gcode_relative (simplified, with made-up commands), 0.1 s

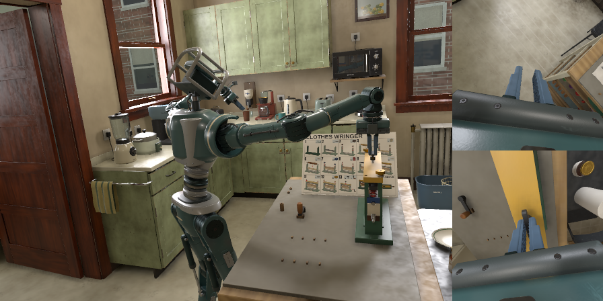R 427 -616 287, 0 0 -100, 61 -79 0, 7. L 531 392 386, 63 -16 -76, -25 -97 0, 20. Base. Camera -687 -1459 655, 49 84 -23, 85 -52 -10

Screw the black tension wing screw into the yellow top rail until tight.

T1 G91 G1 X0.2 Y-0.1 Z-1.8 A0.0 B0.0 C-6.2 S4.8
